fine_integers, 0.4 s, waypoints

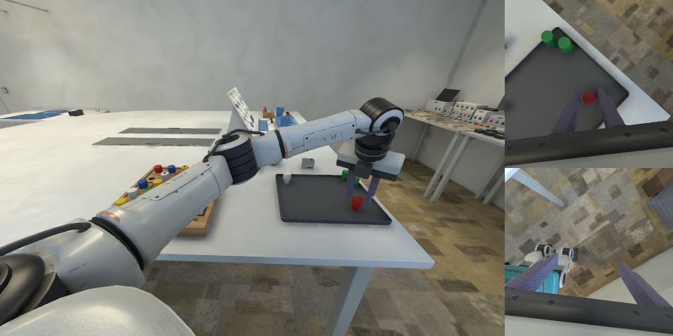R 328 -339 275, 0 0 -100, 0 -100 0, 128. L 668 155 50, 34 2 -94, 8 -100 0, 38. Base. Head 45 28. Camera 135 64 376, 63 62 -46, 70 -71 0
32790,-33866,27462,-31413,-3,1,12800,66796,15519,5026,-30819,-1192,-5451,3792,0,0,0,7792,4833

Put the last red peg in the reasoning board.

32755,-33874,27472,-31414,-3,-4,12800,66796,15520,4326,-30824,-1188,-5465,3792,-4,3,1,7787,4834
